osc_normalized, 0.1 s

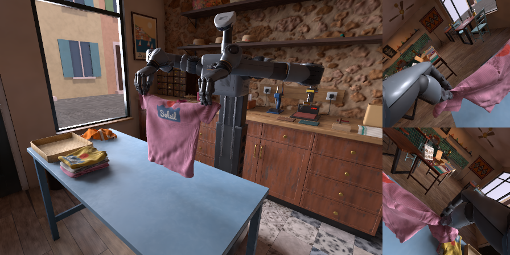R 564 -163 437, 18 1 -98, 98 11 18, 0, tips 16 39 125, 24 52 126, 6 51 126, -13 48 121. L 567 198 434, 17 -2 -98, -97 15 -17, 0, tips 16 -35 125, 24 -51 125, 6 -51 125, -13 -48 121. Base. Camera 1202 617 562, -76 -58 -30, -61 79 2

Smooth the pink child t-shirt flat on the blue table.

[-0.053, -0.010, 0.003, 0.001, -0.001, -0.014, 1.00, 0.000, 0.000, 0.000, 0.000, 0.000, 0.000, 0.000, 0.000, 0.000, 0.000, 0.000, 0.000, -0.052, 0.012, 0.006, -0.001, -0.001, 0.013, 1.00, 0.000, 0.000, 0.000, 0.000, 0.000, 0.000, 0.000, 0.000, 0.000, 0.000, 0.000, 0.000, 0.000, 0.000, 0.000]
